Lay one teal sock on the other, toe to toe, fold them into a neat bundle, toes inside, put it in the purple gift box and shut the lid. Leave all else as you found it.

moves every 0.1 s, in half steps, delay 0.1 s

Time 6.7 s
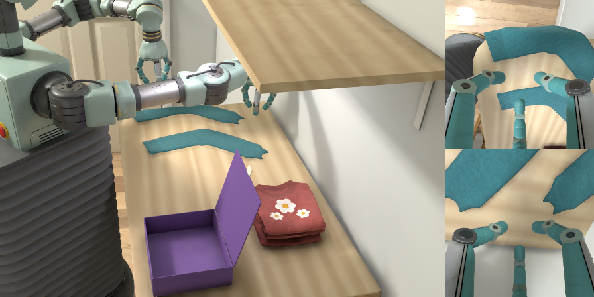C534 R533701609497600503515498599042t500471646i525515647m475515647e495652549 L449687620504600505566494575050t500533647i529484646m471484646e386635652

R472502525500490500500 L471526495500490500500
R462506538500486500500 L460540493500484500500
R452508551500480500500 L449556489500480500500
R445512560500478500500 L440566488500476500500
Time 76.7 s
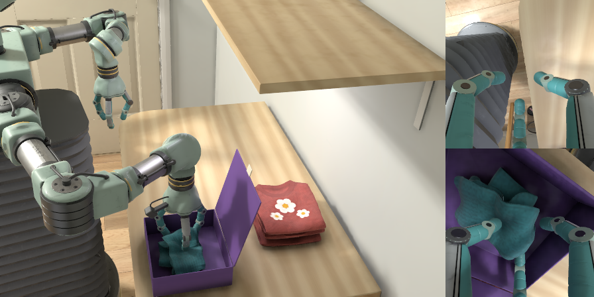C534 R483715470502600493476507597066t500461647i536521647m464521647e434652422 L420701581500600500583500555051t500533647i528483646m471483647e410651650

R499430497504500500500t500498500
R498424496508500502500t500497500
R498432496511500502500t500498500
R498444496512500503500
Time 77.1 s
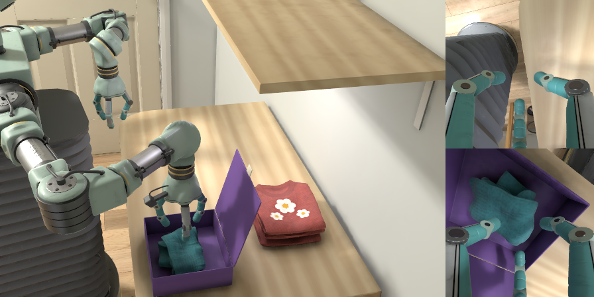C534 R483705470501600496476505597067t500459646i536521647m464521647e433651422 L420701581500600500583500555051t500533647i528483646m471483647e410651650

R498464499
hold
hold
hold
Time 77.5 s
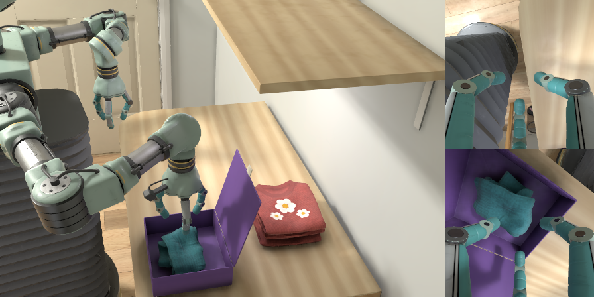C534 R483700469500600500476500597068t500458646i536521647m464521647e432650421 L420701581500600500583500555051t500533647i528483646m471483647e410651650

R497496501
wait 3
R497502494
R496510486
R496524475
R496536467
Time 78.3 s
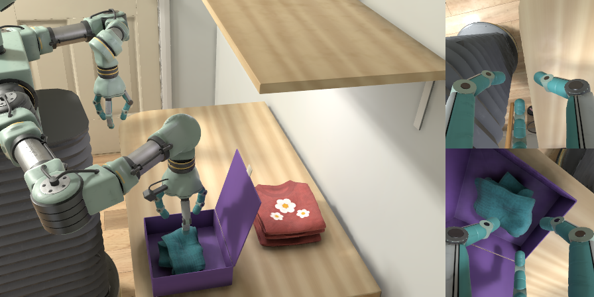C534 R483701469500600500476500597068t500458646i536521647m464521647e431651421 L420701581500600500583500555051t500533647i528483646m471483647e410651650

R496548467
R494556474
R496558484
R497556494
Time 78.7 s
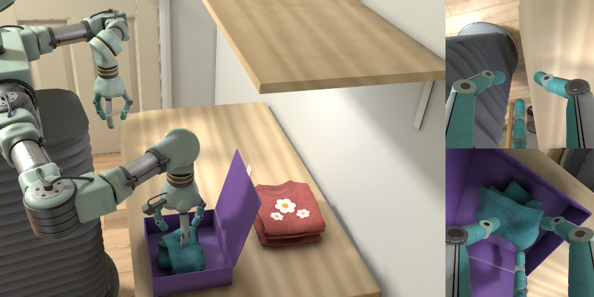C534 R482707464500600500476500597068t500458646i536521647m464521647e428652419 L420701581500600500583500555051t500533647i528483646m471483647e410651650

R497542498
R497520501
R497484501
R497450501
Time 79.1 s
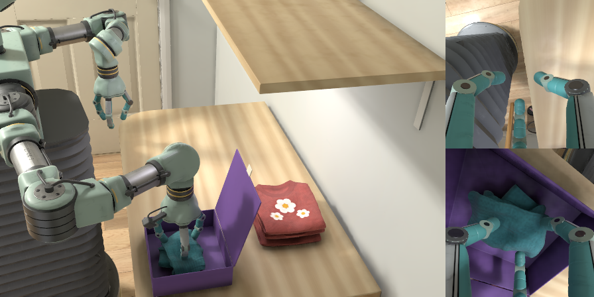C534 R482715463500600500476500597068t500458646i536521647m464521647e427653418 L420701581500600500583500555051t500533647i528483646m471483647e410651650

R496422500
R491406499
R485398498
R479398497
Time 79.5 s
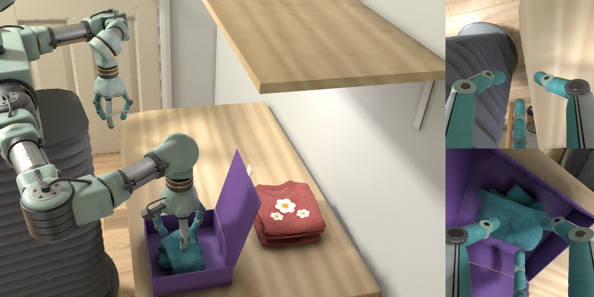C534 R482706463501600500476500597068t500458646i536521647m464521647e427652418 L420701581500600500583500555051t500533647i528483646m471483647e410651650

R477412496
R481430496
R488456497
hold
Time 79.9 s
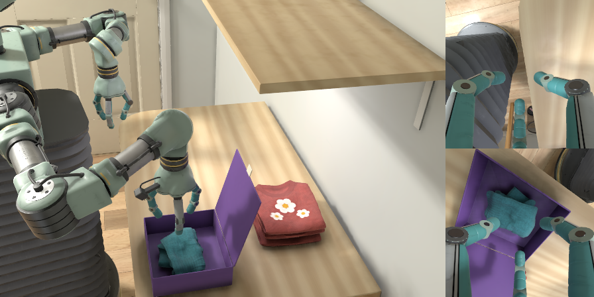C534 R479693462501600500476500597068t500458646i536521647m464521647e426651418 L420701581500600500583500555051t500533647i528483646m471483647e410651650

hold
hold
R497496501
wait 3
R497496501
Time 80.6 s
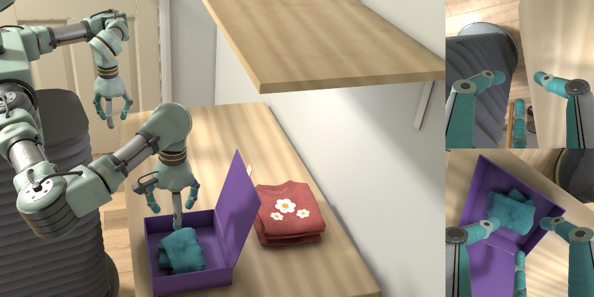C534 R479690462500600500476500597068t500458646i536521647m464521647e427650418 L420701581500600500584500555051t500533647i528483646m471483647e410651650

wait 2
R506482501501494491500t500492500i507504500m493504500
R517468503501484482500
R537442503504472465500
R555420504506460450500
R572404507506452437500
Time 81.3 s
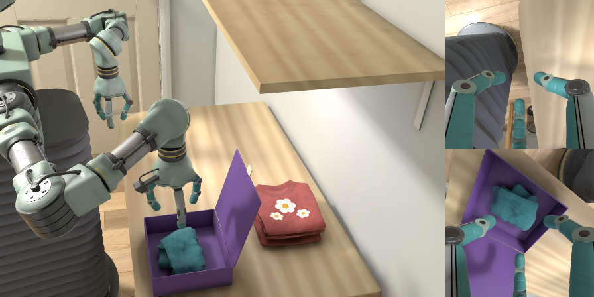C534 R481687462507600501470501595081t500451646i542525647m458525647e426650418 L420701581500600500583500555051t500533647i528483646m471483647e410651650

R583396508503448430500
R594398510499448430500
R599406513496454435500
R601428517494464446500
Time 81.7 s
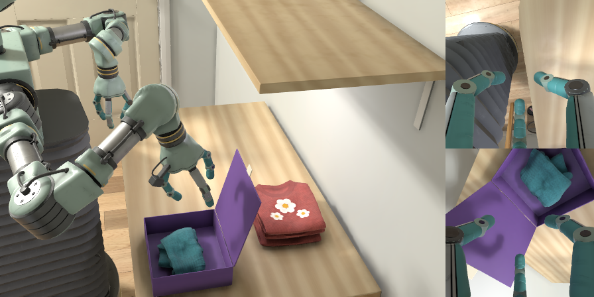C534 R494672463538592509449513585083t500450646i543525647m457525647e424650417 L420701581500600500583500555051t500533647i528483646m471483647e410651650

R599450520496474459500
R592480521497484473500
R582504522
R562526517
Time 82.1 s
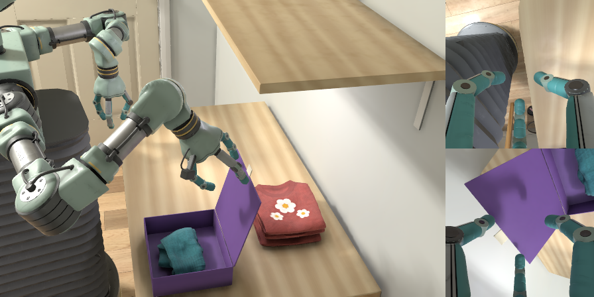C534 R510663466558580515440529575083t500450646i543525647m457525647e427649418 L420701581500600500583500555051t500533647i528483646m471483647e410651650

R537542512
R507550504
R481548496
R456534488
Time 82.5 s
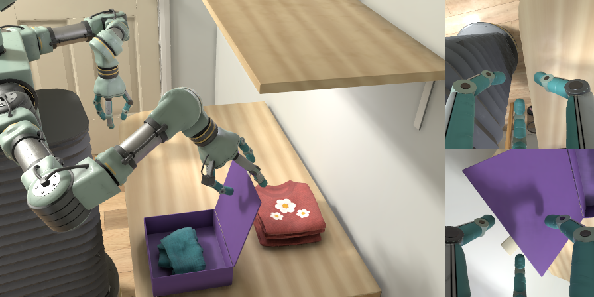C534 R519669468560579515440531574083t500450646i543525647m457525647e431649420 L420701581500600500583500555051t500533647i528483646m471483647e410651650

R436516484
R420498479
R409486478501500503500
R404488475499500506500e444514470
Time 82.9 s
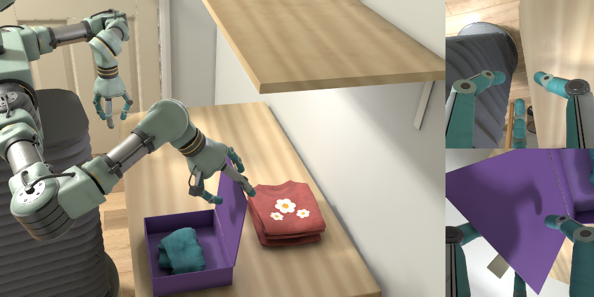C534 R511673466560579515440531574083t500450646i543525647m457525647e423651416 L420701581500600500584500555051t500533647i528483646m471483647e410651650

R401498475498500511500e443516474
R403518476496500514500e442520476
R406540476496500516500e439520479
R407558477496500516500e435522481
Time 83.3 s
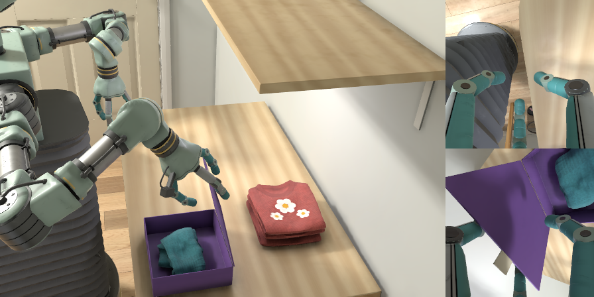C534 R497673462557581515439529574083t500450646i543525647m457525647e414653412 L420701581500600500584500555051t500533647i528483646m471483647e410652650

R412568477496500514500
R418572478
R425572482498498508500
R431568483
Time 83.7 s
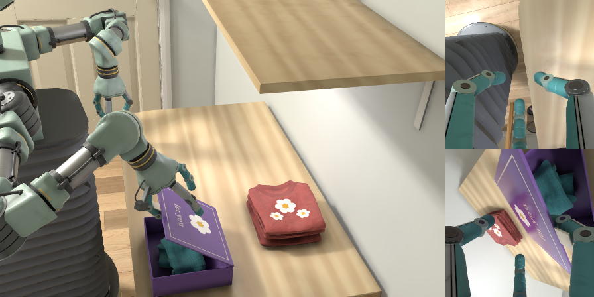C534 R483682458551585513437526573083t500450646i543525647m457525647e403657408 L420701581500600500583500555051t500533647i528483646m471483647e410651650

R438562487
R447556488
R455554490
R467552493
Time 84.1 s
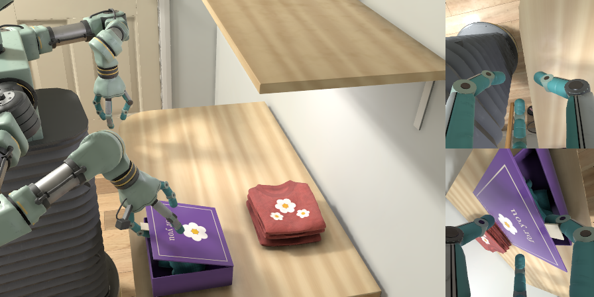C534 R474693456549586513436525573083t500450646i543525647m457525647e391660407 L420701581500600500583500555051t500533647i528483646m471483647e410651650

R475552495
R480548495e476520502
R477542496e474518501
R466528492e461518500
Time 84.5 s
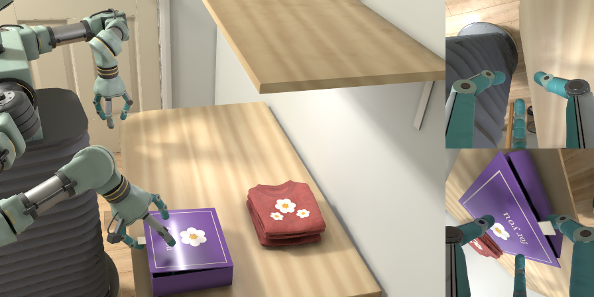C534 R469701455549586513436525573084t500450646i543525647m457525647e385662406 L420701581500600500583500555051t500533647i528483646m471483647e410651650

R455516490
R451504488
R458498489
R472496493
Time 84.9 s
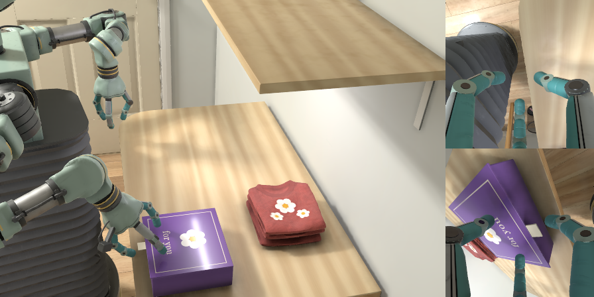C534 R464705453549586513436525573084t500450646i543525647m457525647e378665407 L420701581500600500584500555051t500533647i528483646m471483647e410651650

hold
hold
hold
R493490500t500496500i504502500m496502500 Lt500504500i504498500m497498500
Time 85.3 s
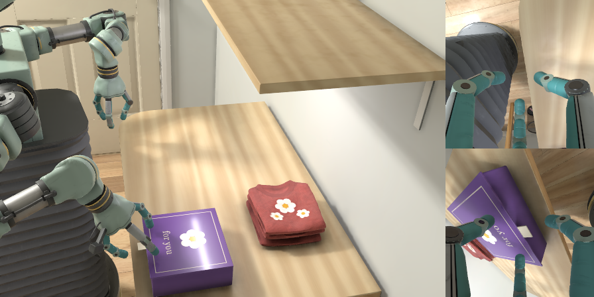C534 R461705453549586513436525573084t500450646i543525647m457525647e374665407 L420701581500600500583500555051t500533647i528483646m471483647e410651650

R489480498t500487500i511506500m489506500 Lt500513500i511494500m490494500
R483462497t500481500i518510500m482510500 Lt500521500i518490500m483490500
R481442496t500474500i522512500m478513500 Lt500525500i522487500m478488500
R485418498t500481500i519511499m481511499e508480498 Lt500525500i524486500m476486500
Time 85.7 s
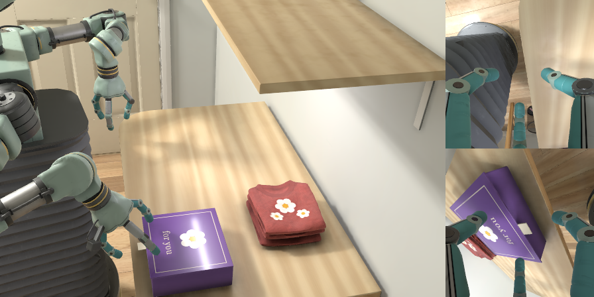C534 R460702452549586513436525573113t500435647i556532647m444532647e373664407 L420701581500600500584500555079t500548647i541476647m459476647e410651650

R491400499t500490500e521474496 Lt500527499i524486499m476486499
R497390501500500500500t500494500e537472496 Lt500519500i520489499m480489499
R499390502t500497500m499500500 Lm488493499
R501406503t500499500 Lt500506500i505497500
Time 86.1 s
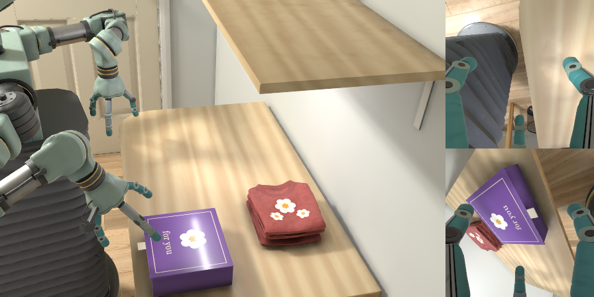C534 R458688452549586513436525573142t500418647i571541646m429541646e374661406 L420701581500600500584500555142t500578647i568460646m431460647e410651650

R499428502 Lt500504499
R499456502 Lt500502499
hold
hold
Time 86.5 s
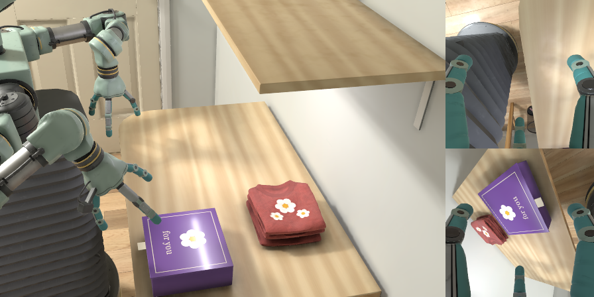C534 R459678452549586513436525573142t500419647i571541646m429541646e379656406 L420701581500600500583500555142t500582646i571459647m429459647e410651650

R499494502
hold
hold
hold
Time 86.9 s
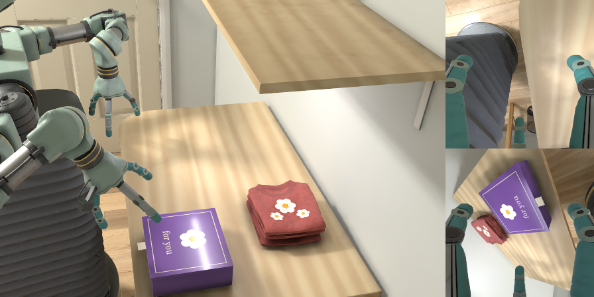C534 R459677452549586513436525573142t500419647i571541646m429541646e380656406 L420701581500600500584500555142t500582646i571459647m429459647e410651650

hold
hold
hold
hold
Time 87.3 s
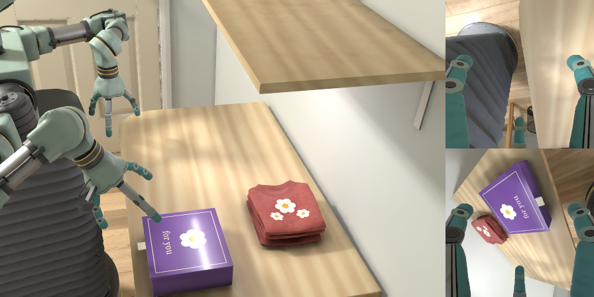C534 R459677452549586513436525573142t500419647i571541646m429541646e380656406 L420701581500600500584500555142t500582646i571459647m429459647e410651650

hold
hold
hold
hold
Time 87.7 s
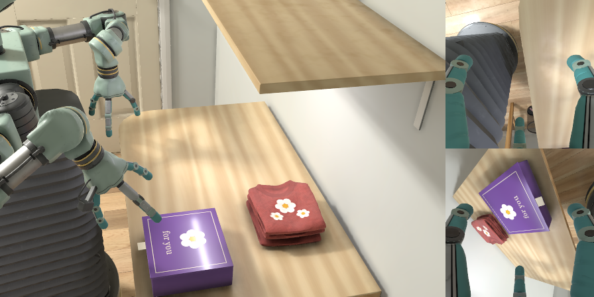C534 R459677452549586513436525573142t500419647i571541646m429541646e380656406 L420701581500600500584500555142t500582646i571459647m429459647e410651650

done
